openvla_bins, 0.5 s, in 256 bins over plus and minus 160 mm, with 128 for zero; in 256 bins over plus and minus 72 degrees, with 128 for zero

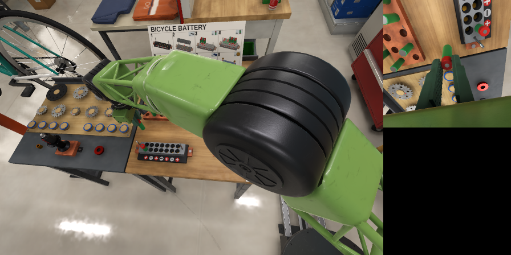R -212 -21 718, 12 46 88, -11 89 -45, 17. Camera 727, -12 -47 -88

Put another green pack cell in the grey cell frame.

136 174 130 128 128 128 25
